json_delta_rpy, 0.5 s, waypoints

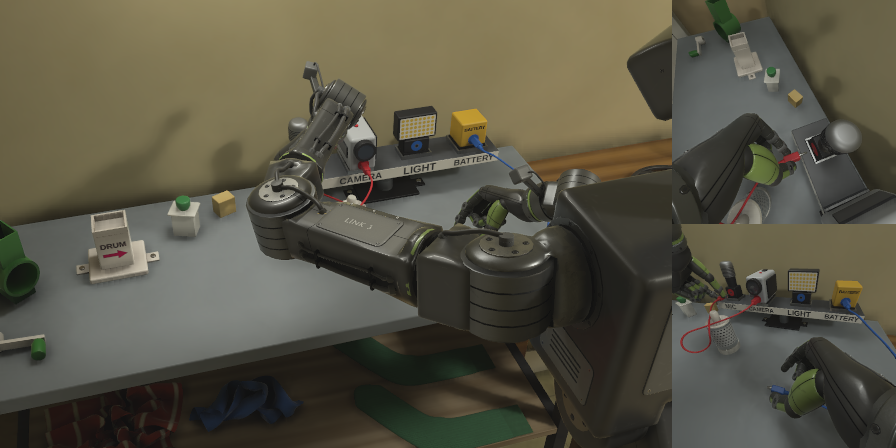R 475 49 54, 6 62 -78, 100 -4 4, 21, tips 15 21 124, 15 72 125, 6 44 74, -10 40 66, -22 39 60. L 651 290 110, 44 -32 -84, -2 -94 35, 3, tips 16 -32 125, 16 -55 126, 6 -45 65, -10 -43 58, -21 -41 53. Base. Camera -517 569 926, 76 -22 -61, -28 -96 0

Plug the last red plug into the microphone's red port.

{"right": {"position": {"x": 0.0, "y": -0.1, "z": -0.2}, "rotation": {"roll": 0.0, "pitch": 0.0, "yaw": -0.1}, "thumb": {"thumb_x": 0.2, "thumb_y": -0.2, "thumb_z": 0.0}, "index": {"index_x": -0.1, "index_y": 0.1, "index_z": 0.0}, "middle": {"middle_x": -0.8, "middle_y": 0.2, "middle_z": -0.3}, "ring": {"ring_x": 0.4, "ring_y": -0.1, "ring_z": -0.7}, "little": {"little_x": -0.1, "little_y": 0.0, "little_z": -0.3}}, "left": {"position": {"x": 14.5, "y": -0.5, "z": 0.6}, "rotation": {"roll": -0.2, "pitch": -0.4, "yaw": 1.5}, "grip": 0.00, "thumb": {"thumb_x": 0.0, "thumb_y": -8.0, "thumb_z": -2.0}, "index": {"index_x": 1.0, "index_y": 8.2, "index_z": -2.8}, "middle": {"middle_x": 0.0, "middle_y": 0.0, "middle_z": 0.1}, "ring": {"ring_x": 0.1, "ring_y": 1.2, "ring_z": -1.3}, "little": {"little_x": -0.4, "little_y": -0.8, "little_z": 0.0}}, "base": {"forward": 0.0, "left": 0.5, "turn_left": 0.0}}
